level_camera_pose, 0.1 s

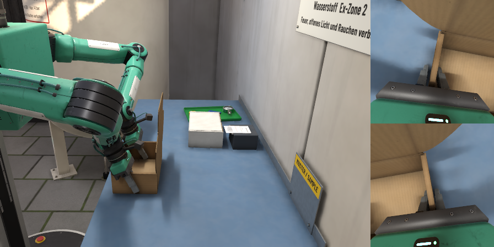R -161 621 860, 42 90 -8, -1 -8 -100, 14. L -157 623 1098, 41 91 8, 3 7 -100, 22. Base. Camera 647, 1 40 92, 100 -2 0
R460655465542590492499492400014 L461656524541591508503507400022 B500500500

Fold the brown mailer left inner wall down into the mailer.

R460657465544589490498489401010 L461660524544589511505510401022
